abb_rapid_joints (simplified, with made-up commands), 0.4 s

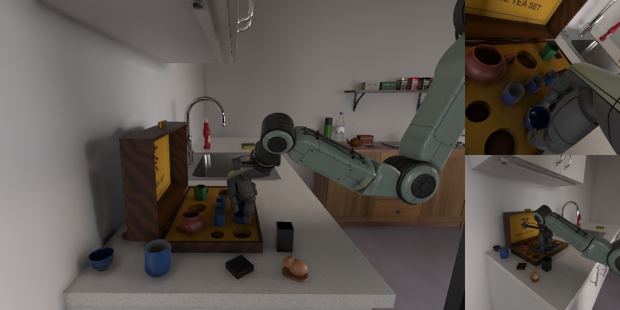R joints -8 16 100 -33 -100 57, 621 -26 47, -1 2 -100, 50 -86 -2, 25, tips 20 26 148, 20 85 150, 8 54 76, -14 52 68. Torso joints 737. Base. Camera 628 582 354, 3 -97 -23, -100 -3 0
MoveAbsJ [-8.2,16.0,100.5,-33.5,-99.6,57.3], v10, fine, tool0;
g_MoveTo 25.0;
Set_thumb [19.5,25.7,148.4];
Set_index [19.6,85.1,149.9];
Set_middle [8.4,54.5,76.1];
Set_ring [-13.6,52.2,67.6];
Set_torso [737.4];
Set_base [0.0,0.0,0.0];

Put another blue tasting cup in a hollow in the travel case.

MoveAbsJ [-8.2,15.9,100.5,-33.5,-99.6,57.3], v10, fine, tool0;
g_MoveTo 28.0;
Set_thumb [19.5,23.6,148.6];
Set_index [19.4,87.2,150.2];
Set_middle [8.4,54.6,76.1];
Set_ring [-13.6,52.2,67.7];
